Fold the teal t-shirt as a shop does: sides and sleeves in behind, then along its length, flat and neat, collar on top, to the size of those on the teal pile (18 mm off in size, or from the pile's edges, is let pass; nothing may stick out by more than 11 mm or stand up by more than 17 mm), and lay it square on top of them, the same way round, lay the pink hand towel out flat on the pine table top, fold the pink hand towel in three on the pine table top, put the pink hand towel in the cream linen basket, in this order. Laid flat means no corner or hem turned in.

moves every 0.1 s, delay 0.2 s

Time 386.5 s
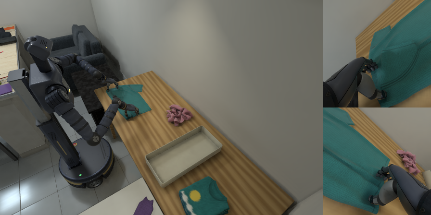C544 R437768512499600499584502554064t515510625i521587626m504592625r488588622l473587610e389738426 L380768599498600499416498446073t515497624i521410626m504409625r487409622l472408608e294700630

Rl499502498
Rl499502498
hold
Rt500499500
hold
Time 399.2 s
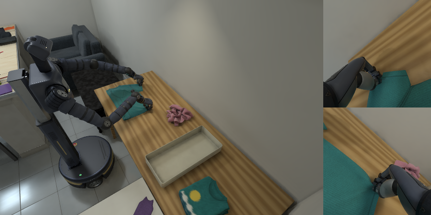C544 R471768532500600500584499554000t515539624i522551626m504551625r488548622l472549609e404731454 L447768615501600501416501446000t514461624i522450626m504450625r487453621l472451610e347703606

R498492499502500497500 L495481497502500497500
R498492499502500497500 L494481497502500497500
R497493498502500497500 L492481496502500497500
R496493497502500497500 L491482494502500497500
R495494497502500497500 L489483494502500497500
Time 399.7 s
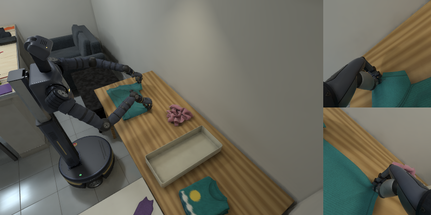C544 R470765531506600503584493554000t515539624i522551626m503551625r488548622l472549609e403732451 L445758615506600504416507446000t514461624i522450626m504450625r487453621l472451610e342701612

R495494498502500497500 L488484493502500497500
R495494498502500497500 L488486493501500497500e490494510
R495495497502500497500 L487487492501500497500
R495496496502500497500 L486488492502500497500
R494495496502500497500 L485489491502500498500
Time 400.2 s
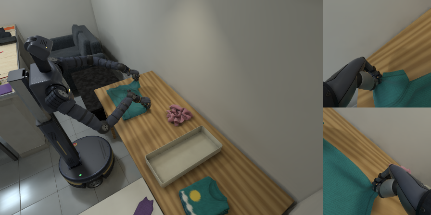C544 R468761530512599507584486553000t515539624i522551626m503551625r488548622l472549609e401734447 L440749611512599508417514447000t514461624i522450626m504450625r487453621l472451610e335698618

R494496496502500497500 L485490490502500498500
R494496496502500497500 L484491491502500497500
R494497496501500497500 L483492491501500497500
R494497497501500497500 L483492490501500498500
R493498497502499497500 L483493489502500498500
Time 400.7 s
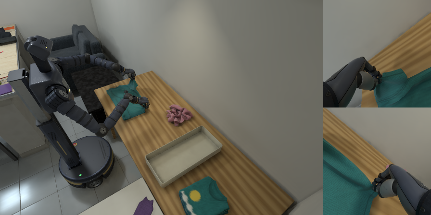C544 R465759528518598511583479552000t515539624i522551626m503551625r488548622l472549609e398736442 L432743606518598512418521447000t514461624i522450626m504450625r487453621l472451610e329698622

R493498496502500497500 L483495489502500497500e491498505
R494498495502500497500 L483497490502500497500
R494499496502500498500 L483497490502500498500
R494499496502500497500 L482499489501500498500
R493499496502500497500 L482499489501500497500
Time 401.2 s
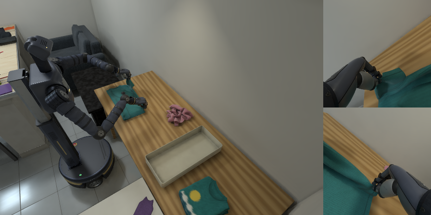C544 R462758526523596514581473552000t515540624i522551626m503551625r488548622l472549609e394738437 L422739601523596515419528448000t514461624i522450626m504450625r487453621l472451610e323698625

R493499496502500497500 L482499489502500497500
R494500497502500497500 L482501489502500498500
R495501497502500497500 L483503489502500497500
R495501497501500497500 L485504491502500497500
R495501497501500498500 L486504492502500498500e495502501
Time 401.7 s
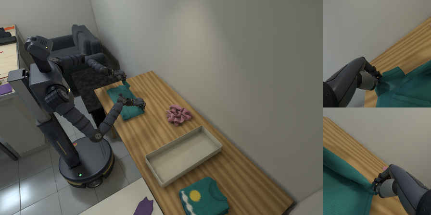C544 R459757524528594518579466551000t515540624i522551626m503551625r488548622l472549609e390740433 L412739594528594518421534449000t514461624i522450626m504450625r487453621l472451610e317700626

R497501498501500498500 L489503494501500498500
R498501498501500498500 L492503495
hold
hold
L500500500
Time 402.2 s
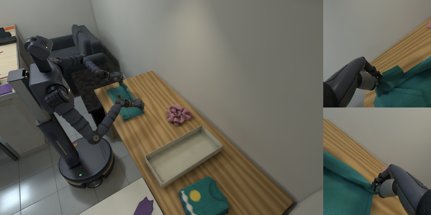C544 R457758523533592520578462550000t515540624i522551626m503551625r488548622l472549609e387742430 L406741590532592521422539450000t514460624i522450626m504450625r487453621l472451610e314702626

hold
hold
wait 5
R499500500 L497501498501500499500
R498501499501500499500 L494503496
R497502498502500498500 L491505495501500498500
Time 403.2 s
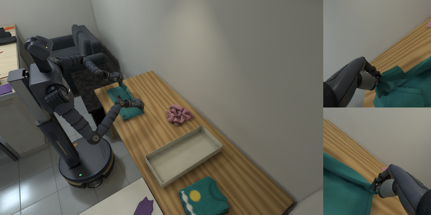C544 R457758523533592520578461550000t515540624i522551626m503551625r488548622l472549609e387742430 L406741590532592521422538450000t514460624i522450626m504450625r487453621l472451610e314702626

R496502497502500497500 L488506493502500497500
R495503497502500497500 L486509492502500497500
R495503498502500497500 L486510492502500497500
R496504498501500497500 L486512493502500497500
R496504498501500497500 L487513492501500498500e495507498
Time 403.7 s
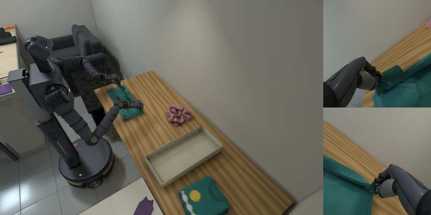C544 R455758522536590523576457549000t515540624i522551626m503551625r488548622l472549609e383743428 L400744587536590523424543451000t514460624i522450626m504450625r487453621l472451610e311706626

R496505497502500498500 L488514493501500498500e497507497
R497505497502500498500 L490515493502500497500
R497505498501500498500 L491516494
R497505499501500498500 L491517495501500499500
R498506499 L493518497
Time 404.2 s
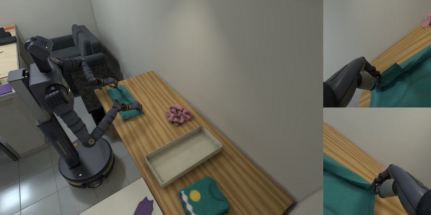C544 R453761520541588526574452547000t515540624i522551626m503551625r488548622l472549609e379745426 L394751583541587526426548453000t514460624i522450626m504450625r487453621l472451610e308711624

R499506499 L494518497
R499506499 L496516498
R499505499 L498515499e500503498
R499504500 L499512499
R500503500 L499508500
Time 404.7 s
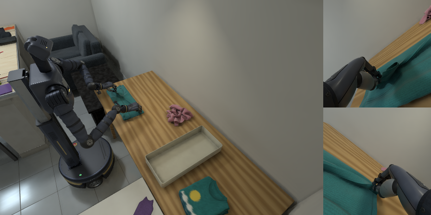C544 R452764520542587526573450547000t514540624i522551626m503551625r488548622l472549609e376746426 L390761581542587527427550453000t514460624i522450626m504450625r487453621l472451610e306716622

L499505500
R500500500
hold
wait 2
R500499500t506536480i497479489m501490494 L500498500t507463480i497522489m501509495l500499500
R499498500t503523489i498490495m501499498r499507501l498506501 L500497500t504477489i498510495m500500498r499492502l498493501
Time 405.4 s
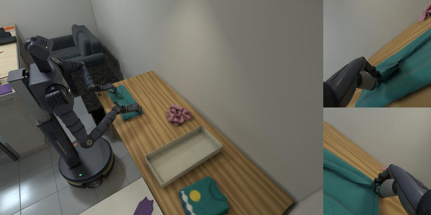C544 R452765520542587526573450547000t514540624i522551626m503551625r488548622l472549609e375746426 L390765581542587527427550453000t513460624i522450626m504450625r487453621l472451610e306717621

R499497499t501498498i499509499m501512500r499520502l498518501 L499497500t502502498i499491500m500488500r499483502l498480501
Rt501481501i499519500m500522501r499521500l500525500 L499497499t502519500i500480500m500482500r499475500l500474500
R500498500t501476501i499518500m501519500r501519499l501518499 L500497499t502524501i500478499m500478501r500481499l501481499
R499498500i500516500m501513500r501510498 L500497500i500483500m500485501r501489499l502492499
R499497500t500492500i500507499m501504499r501506499l501505499 L499497500t500507501i500493500m500493501r501496500l501497499
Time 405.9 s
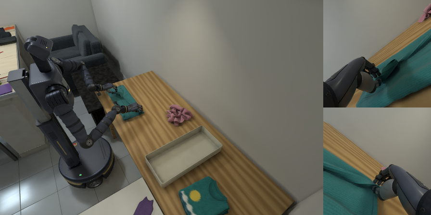C544 R452764520542587526573450547028t515526624i521568626m503570626r487569622l471572610e375746425 L389763581542587527427549453027t515474624i521432626m504432625r486430622l471426610e306716622

R499498499t500499500i501502499m500501500 L499497500t500501500i500499500m500499500r501498500
R500497499r500501500 L500497500t500499500m500501500
Ri500499500e504498498 L500498500
R500498500 L500499499
L500499499
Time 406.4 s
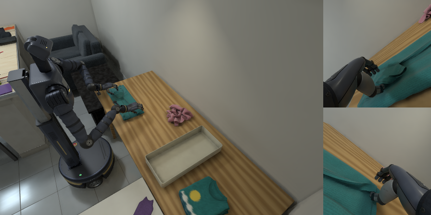C544 R452763519542587526573450547040t515519624i521574625m504574625r488575621l472577609e375746425 L389762581542587527427549453040t515481624i521426625m504426625r487425622l472424609e306716622

hold
hold
R498498499499500501500 L497497499499500501500
R496495498498500503500 L495494498498500503500
R494491496498500505500 L493491497497500504500
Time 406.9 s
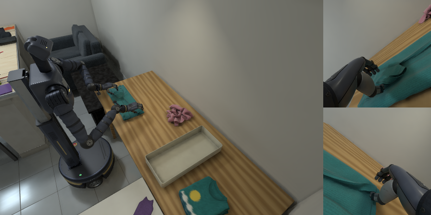C544 R451763519542587526573451547040t515519624i521574625m504574625r488575621l472577609e376745425 L389761581541587527427549453040t515481624i521426625m504426625r488425622l472424609e306716622

R494488495497500506500 L492489496497500505500
R497487495496500506500 L494487498496500506500
R499487495496500506500 L497486500496500506500e502488506
R502487493496500506500 L498486503496500506500e502485507
R504488490496500507500 L497487506496500507500
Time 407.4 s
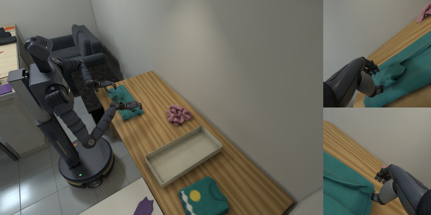C544 R449757517533592521577461549040t515519624i521574625m504574625r488575621l472577609e381742423 L385756579533592521423539450040t515481624i521426625m504426625r488425622l472424609e305713624

R506488487496500507500 L496488509496500507500
R507488484496500506500 L496487510496500506500
R509489482496500506500 L495488513496500506500
R510490480496500506500 L493489515496500506500
R511491479497500506500 L493490515497500506500
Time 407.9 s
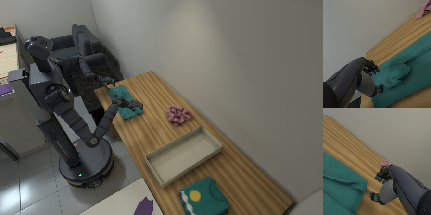C544 R451751510522597514581474552040t515519624i521574625m504574625r488575621l472577609e389736420 L383749583522597514419526448040t515481624i521426625m504426625r488425622l472424609e304705628

R511493480497500505500 L494491514497500505500
R509494484497500504500 L495493511497500504500
R506496488498500503500 L496496508498500503500
R504498493 L498498505
hold
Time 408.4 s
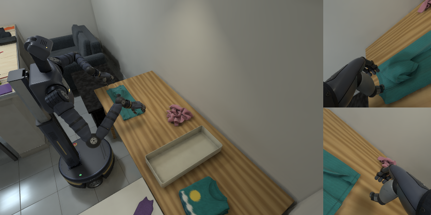C544 R456747500512599508583485553040t515519624i521574625m504574625r488575621l472577609e394729415 L379744590512599508417515447040t515481624i521426625m504426625r488425622l472424609e296697631

hold
hold
L503500499499500501500
L506501499499500502500
L510502498498500504500
L512502497497500505500
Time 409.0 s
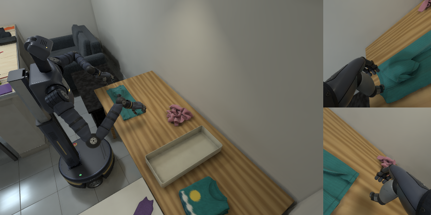C544 R457746498512599508583486553040t515519624i521574625m504574625r488575621l472577609e394728414 L379744591511599507417513446040t515481624i521426625m504426625r488425622l472424609e295696632

L513503496497500505500
L514503496497500506500
L514504496496500506500e518498498
L513505496496500506500
L512505496496500506500
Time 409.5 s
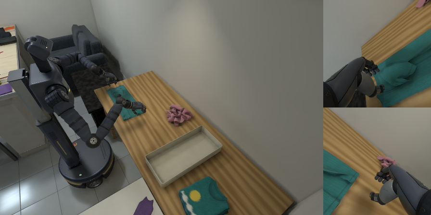C544 R457747498512599508583486553040t515519624i521574625m504574625r488575621l472577609e394728414 L386746589502600502416502446040t515481624i521426625m504426625r488425622l472424609e304697630

L510506496496500506500
L509506496496500506500
L508506496496501506500
L507507497496500506500
L506507496497500506500
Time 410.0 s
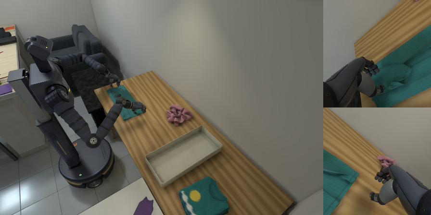C544 R457747498512599508583486553040t515519624i521574625m504574625r488575621l472577609e394728415 L391749586490599493416488446040t515481624i521426625m504426625r488425622l472424609e313698628

L505507496497500505500
L503508495497500504500
L502510495497500504500
L501511495498500503500
L500512495498500503500
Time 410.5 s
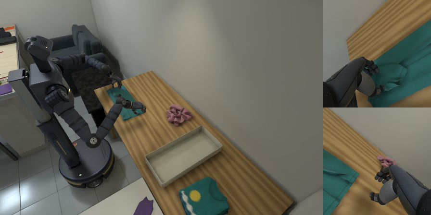C544 R457747498512599508583486553040t515519624i521574625m504574625r488575621l472577609e394728415 L394753584479597487418476448040t515481624i521426625m504426625r488425622l472424609e318699626

L500513496498500503500
L499512496498500503500
L498511496499500503500
L496510496499500502500
L494509496
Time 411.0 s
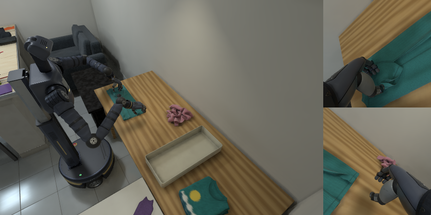C544 R457747498512599508583486553040t515519624i521574625m504574625r488575621l472577609e394728414 L394759581473595483420468449040t515481624i521426625m504426625r488425622l472424609e321702624

L492507495
L491504494
L490502494
L490501494e497498502
L490500494
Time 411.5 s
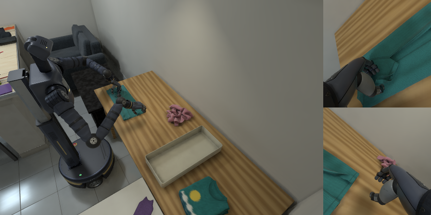C544 R457747498512599508583486553040t515519624i521574625m504574625r488575621l472577609e394728414 L391764578472594482421466449040t515481624i521426625m504426625r488425622l472424609e320705623

L490499493
L489500493
L489500493
L489500493
L489500493
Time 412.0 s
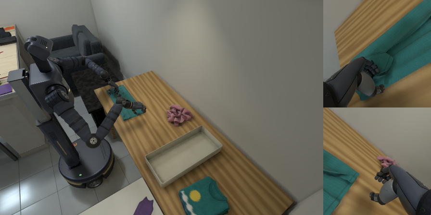C544 R457747498512599508583486553040t515519624i521574625m504574625r488575621l472577609e394728415 L385764575472594482421467449040t515481624i521426625m504426625r488425622l472424609e318705624

L489500493
L489499493
L490499493
L492498494
L494494495
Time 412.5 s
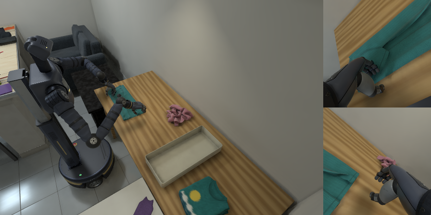C544 R457747498512599508583486553040t515519624i521574625m504574625r488575621l472577609e394728415 L379764571472594482421467449040t515481624i521426625m504426625r488425622l472424609e315706625

L495490496
L497488497500501500500
L499488498500502500500
L501488499501504498500
L502489499501506497500
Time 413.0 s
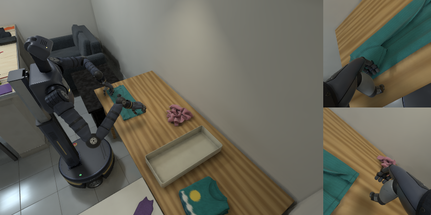C544 R457747498512599508583486553040t515519624i521574625m504574625r488575621l472577609e394728415 L376760568472594482420466450040t515481624i521426625m504426625r488425622l472424609e315705625

L502490499501507496500
L503491499502507496500
L505491500502507496500e501493502
L507491500502507496500e501492503
L508491501501507496500
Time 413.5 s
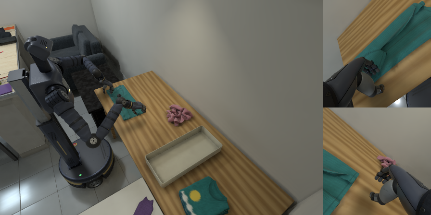C544 R457747498512599508583486553040t515519624i521574625m504574625r488575621l472577609e394728415 L377754568475596487414472458040t515481624i521426625m504426625r488425622l472424609e315703626

L509492501501507496500
L510492502501507496500
L511492502502507496500
L512493502502506496500
L512495502501505497500
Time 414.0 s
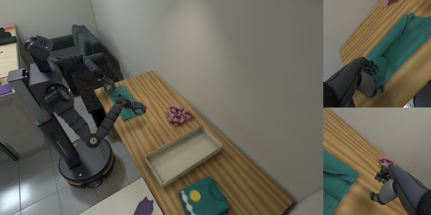C544 R457747498512599508583486553040t515519624i521574625m504574625r488575621l472577609e394728414 L382749569481598493407480470040t515481624i521426625m504426625r488425622l472424609e315699627

L510496502501504498500
L506497502501503498500
L503499501
hold
hold
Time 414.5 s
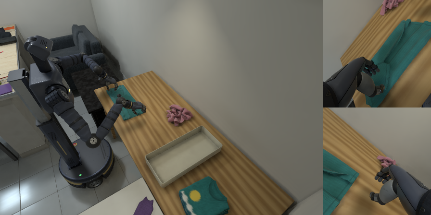C544 R457747498512599508583486553040t515519624i521574625m504574625r488575621l472577609e394728414 L388747570486599497403486478040t515481624i521426625m504426625r488425622l472424609e317698627

R498500499500498500500t500504500i500497500m500496500r500496500l500495500 L503499498500502500500t500496500i500504500m500504500r500505500l500504500
R496500498499495501500t500505500i500496500m500495500r500495500l500494500 L508499496500504499500t500495500i500505500m500505500l500505500
R494500497499493501500m500495500r500495500l500494500 L512499495500505499500i500505500m500505500r500506500l500505500
R493500496499491501500t500504500i500496500m500496500r500496500 L516499493499506499500t500496500i500504500m500503500l500503500
R491500496498489501500i500499500m500499500 L519498491499508498500t500494499i500503499m500502499l500502500
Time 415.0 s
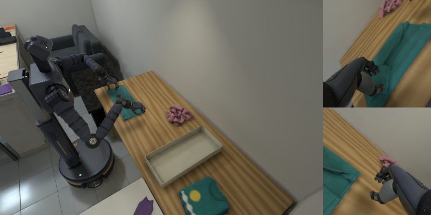C544 R456747498511599507581487557033t515523624i521571625m504570625r488571621l472572609e394727413 L390747569487599498402487482032t515477624i521430625m504430625r488430622l472428609e318698627

R490501495498488501500t501513497i500494499m500497499r500499500 L520498490500509497500t500498500i500501500m500501500
R490501496499487501500t500502500i500499500m500499500 L521498488500509497500t500495499i500503500m500502500
R490500496499487502500t500509498i500495499m500496499 L521499488500509498500t501489497i500506499m500504499e516498493
R490500496498487502500t499494502i500502501m500501501 L521499488500509498500t500501500i500499500m500500501e516497493
R491500496498487501500t499495501 L521499487499509498500t499505501m500499500
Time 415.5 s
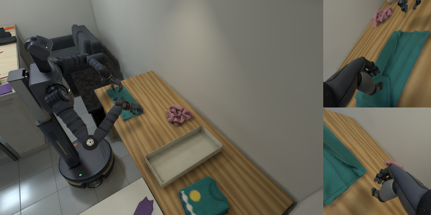C544 R450747496508599506566490574021t516531623i521566625m504567625r488568621l472570609e394722407 L401746564490600499400490498022t515471624i521434625m504433625r488432622l472430609e325698623

R491500497498487501500 L522499487499509497500i500496501
R490501497498487502500 L522499486500508497500m500499500
R490501497499488502500 L521500486500508498500
R491501498499488501500 L521500485500509498500
R491501498498487501500 L521499485499509497500
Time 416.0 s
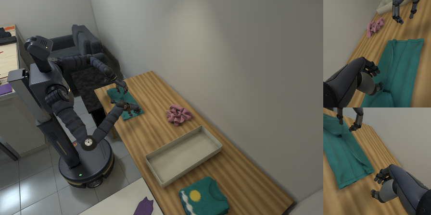C544 R445747494504600504546495589026t515526624i521567625m504567626r488568621l472570609e394717403 L414745556494600500401494515026t515474624i521433625m504433625r488432622l472430609e335698618

R491500498498487501500 L522499485499509497500
R490500498498487502500 L522500484500509498500
R490501499498487502500 L521500484500509498500
R491502499499488501500 L521500483499509498500e517497485
R490502500499488501500 L523500482499509498500e518496483
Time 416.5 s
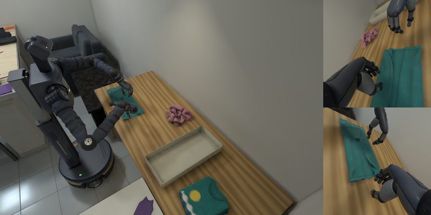C544 R440748492501600501522499597027t515526624i521568625m504568626r488568621l472570609e395715402 L426745548498600500405498533026t515474624i521433625m504433625r488432622l472430609e344698611

R488502503499488501500 L524502480500509499500
R486503506500488500500 L526504478500509499500
R484505509500488500500 L528506476500509499500
R483506511500488500500 L527508475500510500500
R483506513500488500500 L526510476500510500500
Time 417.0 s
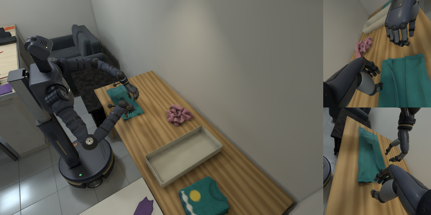C544 R433749494500600500499500600027t515526624i521568625m504568626r488568621l472570609e396715403 L440747537500600500413500549026t515474624i521433625m504433625r488432622l472430609e355697600

R484508513500488500500 L524512478500509499500
R487510512500488500500 L519514481500509499500e514500467
R489512511500488500500 L515515484500509499500e512497470
R493514508500492500500 L510516489500506499500e507501477
R496517505500496500500 L505518494500503499500
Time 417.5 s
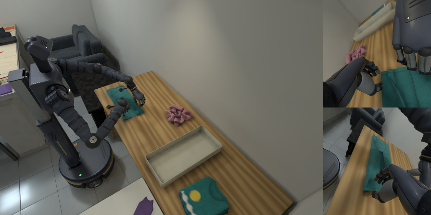C544 R425754500500600500476500597027t515526624i521568625m504568626r488568621l472570609e398720409 L453753524499600500423499564026t515474624i521433625m504433625r488432622l472430609e365699580

R497517504 L502518497
R498515503 L501514498
R499508501 L500508499
L499503501500500500500
R500500500
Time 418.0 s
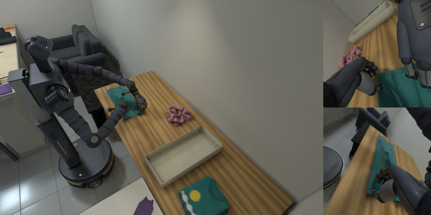C544 R423762503500600500470500595027t515526624i521568625m504568626r488568621l472570609e397723412 L455762521500600500426500568026t515474624i521433625m504433625r488432622l472430609e367701570

L500499500
hold
R500500500 L500500500
R500503501 L500503501
R501506503 L499507501
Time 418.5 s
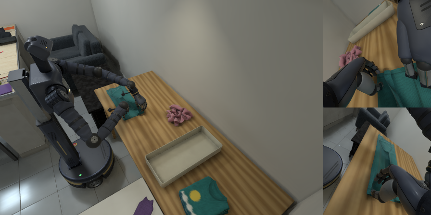C544 R423763503500600500470500595027t515526624i521568625m504568626r488568621l472570609e396724412 L455762522500600500426500568026t515474624i521433625m504433625r488432622l472430609e367702570

R501508503 L499508501
R501508503 L499508501
R501508501 L499508500
R500507500 L500507500
R500505500 L500504500
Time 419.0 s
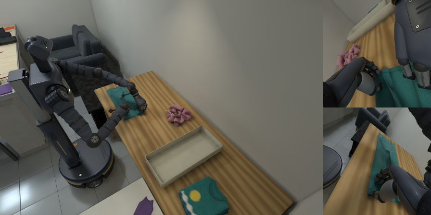C544 R423766504500600500470500595027t515526624i521568625m504568626r488568621l472570609e396725413 L455766522500600500426500568026t515474624i521433625m504433625r488432622l472430609e367703569

R500502500
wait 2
Rt501500500 L500501500
R500502500
L500502500
R500502500 Lt501500501
R500503500 L500502500
Ri501500500
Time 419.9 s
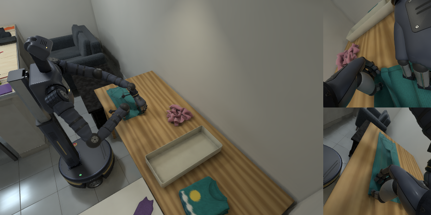C544 R423768504501600500470500595026t515526624i521567625m504567625r488568621l472570609e396726414 L455768522500600500426500568026t515474624i521433625m504433625r488432622l472430609e367704568

hold
Rt501500501 L500503500
hold
Rm500500499
Lt501500499
Ri499500500m500501500 Li501499500
R500503499500500501500
Rt501500500
hold
Rt500506499i500496500m500497500r500496500l500496500 Lt500497501i500503501m500504500r500505500l500504500
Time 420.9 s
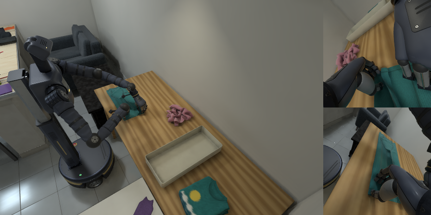C544 R423768504500600500470500595026t515526625i521567625m504568625r488568621l472570609e396726414 L455768522500600500426500568026t515474624i521433625m504433625r488432622l472430609e367704568

Rm500496500r500495500l500495500 Lt500496500i500504500m500505500l500505500
R500503500i500495500m500496500r500495500l501495500 Lt500496500i500505500m500505500r500506500l500505500
Rt500504500i500495500m500496500r500495500l501495500 Lt500495500i500506500m500505500r500506500l500505500
Rt500504500i500495500m500496500r500495500l500495500 L500503501m500505500r500506500l500505500
Ri500494500m500496500r500495500l500495500 Lt500495500i500505500m500505500r500506500l500505500
Rt500505500i500494500m500496501r500495500l500495500 Lt500494500i500506500m500506500r500506500l500505500
